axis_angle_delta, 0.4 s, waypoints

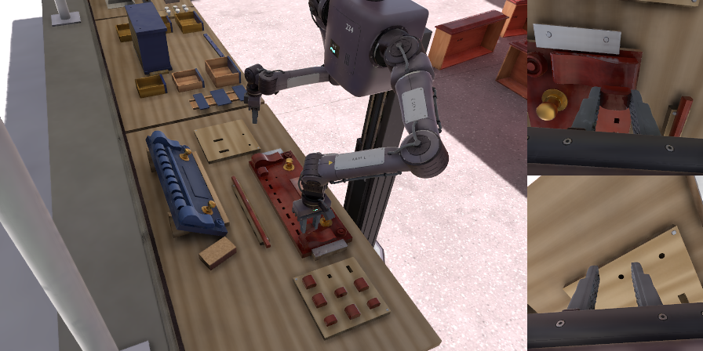R 292 -339 104, -1 0 -100, 44 90 -1, 37. L 350 286 99, 0 0 -100, 100 0 0, 33. Base. Camera 827 1035 1137, -28 -68 -68, -93 38 1

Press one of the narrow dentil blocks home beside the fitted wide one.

right position: -0.1 0.0 0.0
left position: 0.4 -14.4 -1.5; rotation: -0.97 0.23 -0.11 0.1; gripper: 0.1
base: 0.0 0.0 0.0
